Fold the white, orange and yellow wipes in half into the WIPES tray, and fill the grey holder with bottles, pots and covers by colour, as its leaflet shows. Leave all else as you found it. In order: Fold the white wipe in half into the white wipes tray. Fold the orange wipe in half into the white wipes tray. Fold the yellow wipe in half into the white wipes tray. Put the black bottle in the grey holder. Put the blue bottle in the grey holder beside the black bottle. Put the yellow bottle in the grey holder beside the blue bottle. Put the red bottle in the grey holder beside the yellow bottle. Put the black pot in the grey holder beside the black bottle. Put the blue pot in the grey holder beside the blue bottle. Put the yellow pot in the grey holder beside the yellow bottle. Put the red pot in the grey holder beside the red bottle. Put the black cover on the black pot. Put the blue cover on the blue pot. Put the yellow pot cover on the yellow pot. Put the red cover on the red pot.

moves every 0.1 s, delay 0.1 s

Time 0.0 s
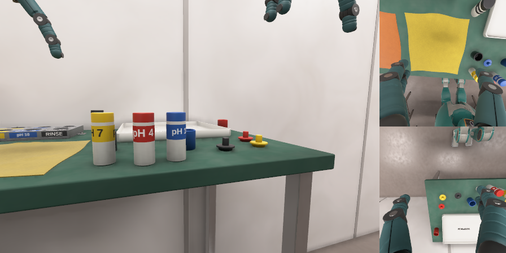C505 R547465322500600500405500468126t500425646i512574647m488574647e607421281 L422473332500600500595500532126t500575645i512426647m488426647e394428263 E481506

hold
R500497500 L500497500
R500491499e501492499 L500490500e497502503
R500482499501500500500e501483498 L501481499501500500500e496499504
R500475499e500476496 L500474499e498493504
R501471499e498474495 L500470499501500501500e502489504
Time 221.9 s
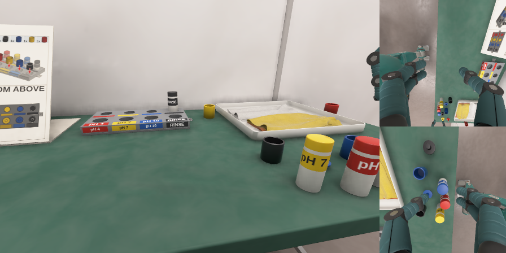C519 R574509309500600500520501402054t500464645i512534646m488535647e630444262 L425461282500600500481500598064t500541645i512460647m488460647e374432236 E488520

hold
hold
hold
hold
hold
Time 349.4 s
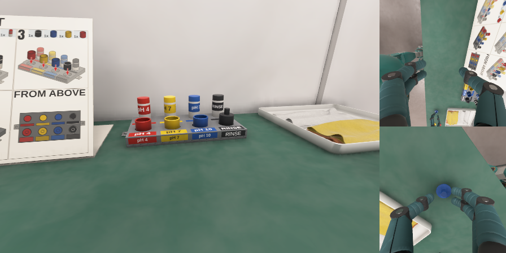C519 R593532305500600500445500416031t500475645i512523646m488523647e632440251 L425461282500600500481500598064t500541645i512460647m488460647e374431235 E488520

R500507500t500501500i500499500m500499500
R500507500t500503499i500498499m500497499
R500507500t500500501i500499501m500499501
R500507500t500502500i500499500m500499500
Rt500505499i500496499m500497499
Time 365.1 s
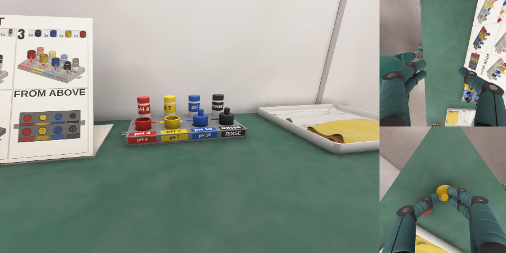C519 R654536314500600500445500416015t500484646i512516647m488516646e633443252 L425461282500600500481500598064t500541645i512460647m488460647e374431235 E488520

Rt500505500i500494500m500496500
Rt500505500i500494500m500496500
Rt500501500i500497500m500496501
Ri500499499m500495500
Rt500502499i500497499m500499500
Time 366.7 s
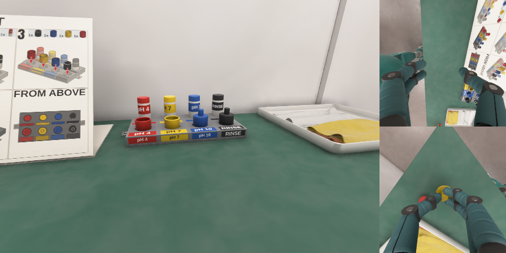C519 R654529314500600500445500416002t500490646i512509647m488511647e633440250 L425461282500600500481500598064t500541645i512460647m488460647e374431235 E488520

R487475504
R482475505
R479477505
R476485506
R475492507
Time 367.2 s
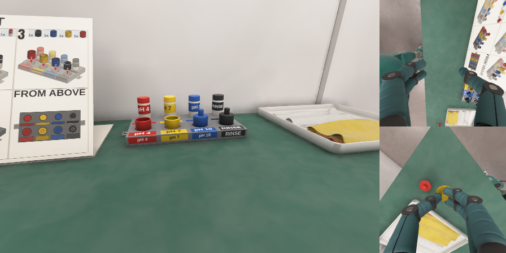C519 R645517316500600500445500416002t500490646i512509647m488511647e632437247 L425461282500600500481500598064t500541645i512460647m488460647e374431235 E488520

R474497507
R473499507
R471501508
R469501508
R467500509
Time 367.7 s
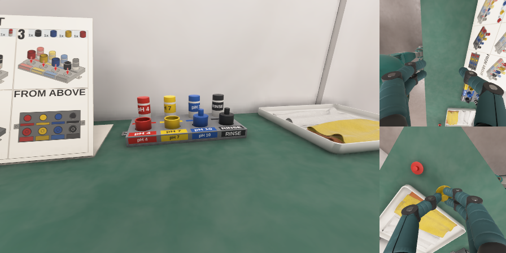C519 R630516320500600499445500416002t500490646i512509647m488511647e632437248 L425461282500600500481500598064t500541645i512460647m488460647e374431235 E488520

R466500509
R465500509
R464500509
R462500510501500500500
R460500511
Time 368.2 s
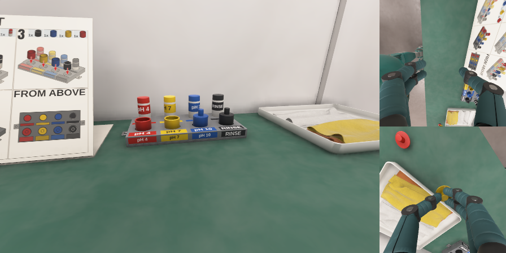C519 R612515325500600500445500416002t500490646i512509647m488511647e632441254 L425461282500600500481500598064t500541645i512460647m488460647e374431235 E488520

R459500511
R458501511
R457501511e491515528
R456500511e489515529
R456499511
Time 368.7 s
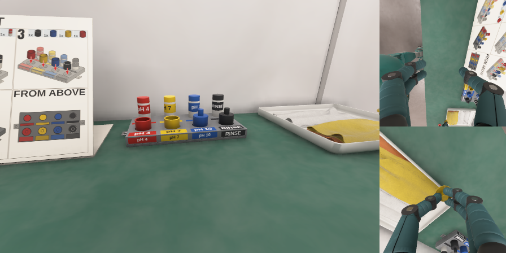C519 R589515331500600500445500416002t500490646i512509647m488511647e630450267 L425461282500600500481500598064t500541645i512460647m488460647e374431235 E488520

R456501511
R455500512
R455500512
R455500511i500495498m500494497
R455500511
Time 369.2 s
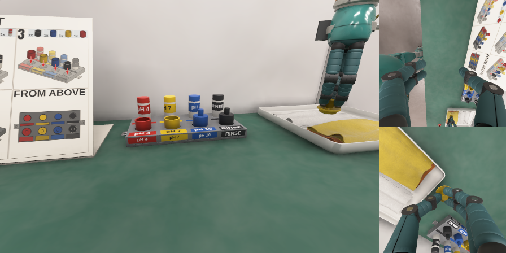C519 R565515338500600500445500416002t500490646i512509647m488511647e620459284 L425461282500600500481500598064t500541645i512460647m488460647e374431235 E488520

R456500511
R457500512
R457501511
R457500511e466503522
R458500510
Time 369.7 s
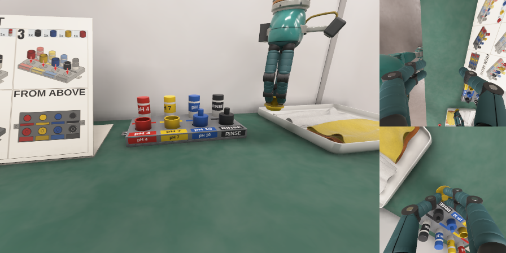C519 R542516344500600500445500416002t500490646i512509647m488510646e604465299 L425461282500600500481500598064t500541645i512460647m488460647e374431235 E488520

R460500510
R461501510
R462500510
R463500509
R465499509501500500500
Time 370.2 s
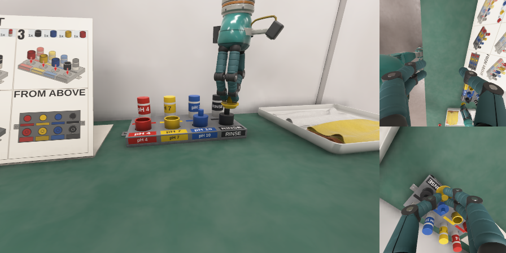C519 R521516349500600499445499416002t500490646i512509647m488510646e585467309 L425461282500600500481500598064t500541645i512460647m488460647e374431235 E488520

R467500508
R468500508
R469500508
R471500508
R471503507
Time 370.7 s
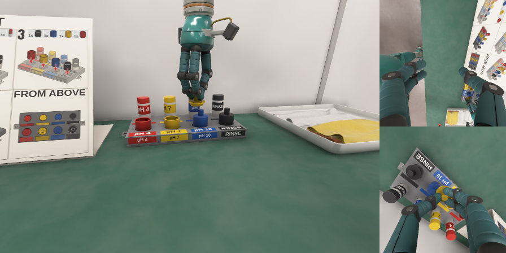C519 R503516354500600500445500416002t500490646i512509647m488510646e566467313 L425461282500600500481500598064t500541645i512460647m488460647e374431235 E488520

R472505507
R476507506
R482508505
R490507502
hold
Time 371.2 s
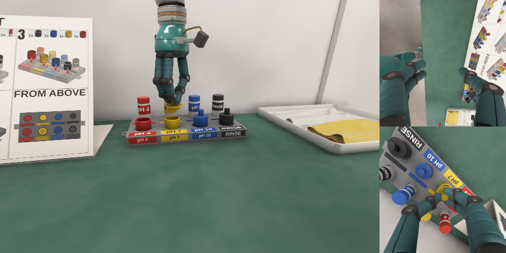C519 R491519357500600500445500416002t500490646i512509647m488510646e551467313 L425461282500600500481500598064t500541645i512460647m488460647e374431235 E488520

hold
hold
R499507501
R497514501
R498512501
